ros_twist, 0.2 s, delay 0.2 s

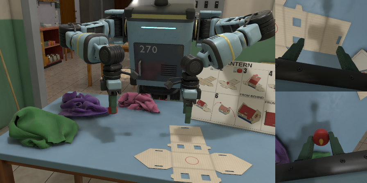R 532 -114 131, 1 0 -100, 88 47 1, 36. L 450 171 96, -1 0 -100, -99 -11 1, 80. Base. Camera 1328 152 490, -92 -19 -33, -21 98 2

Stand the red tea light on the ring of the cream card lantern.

right_twist: {linear: {x: 0.000, y: 0.000, z: 0.000}, angular: {x: 0.00, y: 0.00, z: 0.00}}
right_gripper: {position: 0.035}
left_twist: {linear: {x: 0.000, y: -0.010, z: -0.125}, angular: {x: -0.01, y: 0.00, z: 0.04}}
left_gripper: {position: 0.080}
cmd_vel: {linear: {x: 0.000, y: 0.000}, angular: {z: 0.00}}
